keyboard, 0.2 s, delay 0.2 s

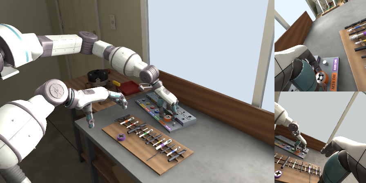R -145 508 857, 27 92 29, 83 -37 42, 119, tips 21 -14 152, 30 130 154, 6 130 154. L 130 747 1205, 1 100 -1, -87 1 49, 20, tips 21 -30 153, 23 -85 155, 9 -55 79. Base. Camera 790, -2 44 90, 100 5 0

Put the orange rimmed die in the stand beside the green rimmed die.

L> f3 x15
